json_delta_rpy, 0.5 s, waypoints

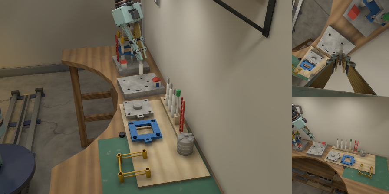R 891 -93 161, 24 -34 -91, 80 60 -1, 13. Camera 662 -1455 772, 16 84 -53, 98 -19 -1

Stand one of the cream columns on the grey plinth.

{"arm": {"position": {"x": -0.4, "y": 1.4, "z": -4.4}, "rotation": {"roll": 0.3, "pitch": -0.6, "yaw": 0.2}, "grip": 0.00}}
